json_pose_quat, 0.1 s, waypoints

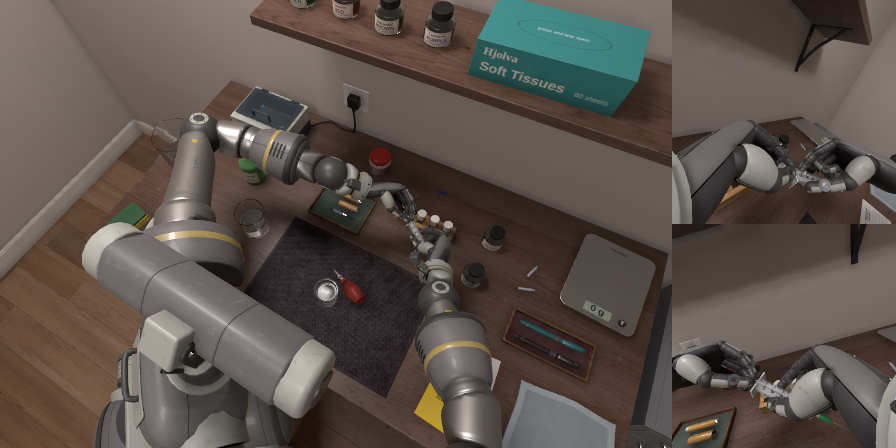R 677 197 161, -28 77 -57, 94 34 0, 4, tips 14 27 105, 13 52 106, 6 37 57, -8 34 51, -18 33 47. L 665 237 178, 29 -83 -48, -94 -33 0, 0, tips 14 -36 103, 17 -43 104, 3 -50 105, -10 -44 102, -23 -45 92. Camera 437 -154 985, 7 46 -88, 96 -26 -6
{"right": {"position": [0.677, 0.197, 0.161], "rotation": [0.381, -0.509, -0.725, -0.267], "gripper": 0.004, "thumb": [0.014, 0.027, 0.105], "index": [0.013, 0.052, 0.106], "middle": [0.006, 0.037, 0.057], "ring": [-0.008, 0.034, 0.051], "little": [-0.018, 0.033, 0.047]}, "left": {"position": [0.665, 0.237, 0.178], "rotation": [0.296, 0.702, -0.498, 0.414], "gripper": 0.000, "thumb": [0.014, -0.036, 0.103], "index": [0.017, -0.043, 0.104], "middle": [0.003, -0.050, 0.105], "ring": [-0.010, -0.044, 0.102], "little": [-0.023, -0.045, 0.092]}}

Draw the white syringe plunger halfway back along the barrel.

{"right": {"position": [0.677, 0.197, 0.162], "rotation": [0.379, -0.506, -0.728, -0.265], "gripper": 0.001, "thumb": [0.015, 0.050, 0.096], "index": [0.017, 0.030, 0.096], "middle": [0.006, 0.037, 0.055], "ring": [-0.008, 0.035, 0.050], "little": [-0.018, 0.034, 0.046]}, "left": {"position": [0.665, 0.238, 0.178], "thumb": [0.014, -0.050, 0.097], "index": [0.017, -0.038, 0.101], "middle": [0.004, -0.042, 0.101], "ring": [-0.010, -0.045, 0.102], "little": [-0.023, -0.046, 0.092]}}
